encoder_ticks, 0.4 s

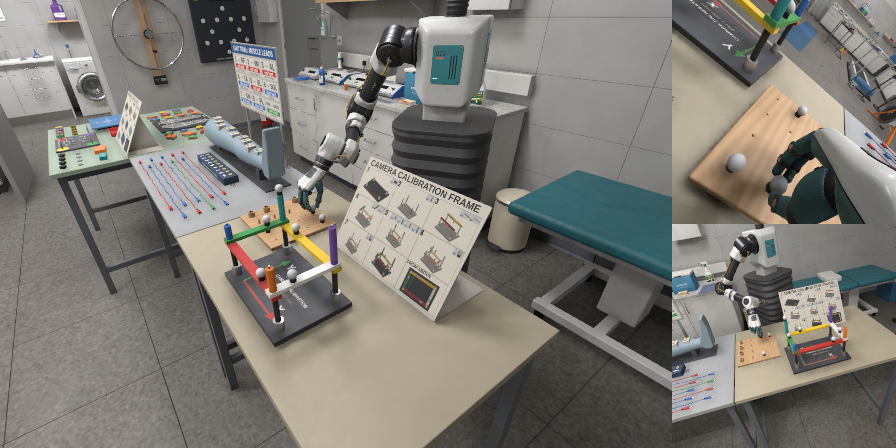R joints -35 31 119 -5 -57 56, 274 -382 853, -1 0 -100, 86 -50 0, 16, tips 15 31 124, 24 62 125, 6 62 125, -10 40 59, -21 40 54. Torso joints 449. Base. Camera 1278 183 1466, -77 -37 -52, -41 91 -4
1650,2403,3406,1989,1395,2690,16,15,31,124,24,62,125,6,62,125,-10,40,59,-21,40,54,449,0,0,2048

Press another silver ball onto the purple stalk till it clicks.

1793,2314,3455,2012,1225,2613,2,15,33,123,23,59,124,6,60,124,-11,42,58,-21,41,54,449,0,0,2048
